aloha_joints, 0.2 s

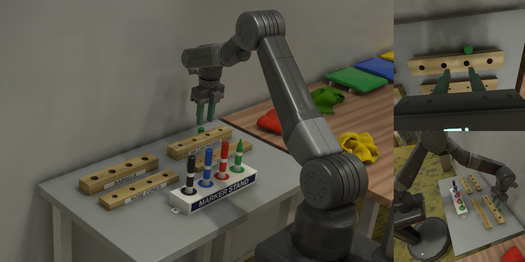R joints 16 60 52 0 66 -14, 685 -241 99, 2 0 -100, -3 -100 0, 38. Torso joints 492. Base. Camera -517 1135 960, 60 -67 -44, -72 -69 8
[0.272, 1.052, 0.915, 0.007, 1.158, -0.239, 0.35, 0.492, 0.000, 0.000, 0.000]

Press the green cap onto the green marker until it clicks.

[0.288, 1.160, 0.737, 0.002, 1.240, -0.280, 0.35, 0.492, 0.000, 0.000, 0.000]
